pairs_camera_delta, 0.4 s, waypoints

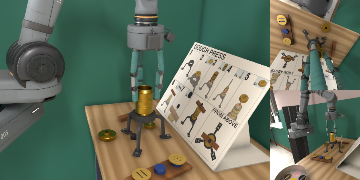R 27 10 792, -1 94 34, -97 -9 21, 62. Base. Camera 438, 1 -94 -34

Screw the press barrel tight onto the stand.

position x=+1 y=+0 z=+0 rotation rx=+0.6 ry=-45.7 rz=-16.6
